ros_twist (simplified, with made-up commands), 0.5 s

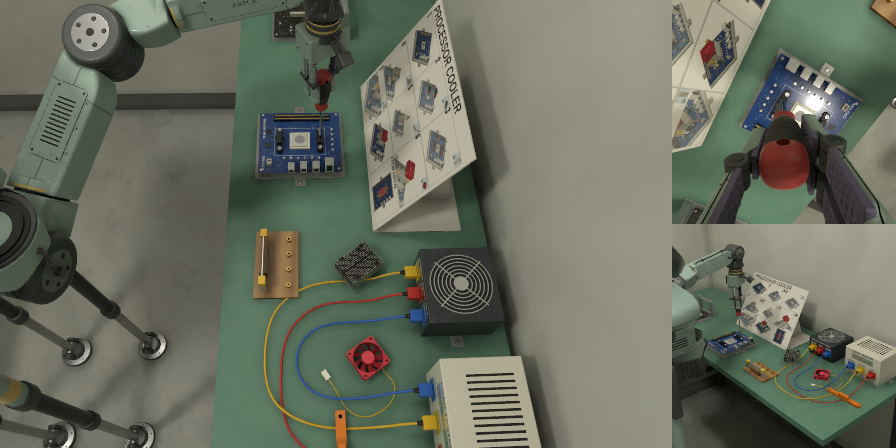R 696 381 1011, -1 1 -100, -87 -50 0, 31. Camera 668 -338 1745, 5 48 -87, 100 -4 3

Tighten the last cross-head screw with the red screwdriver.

twist: {linear: {x: 0.001, y: -0.020, z: -0.010}, angular: {x: 0.00, y: 0.00, z: 1.43}}
gripper: {position: 0.022}
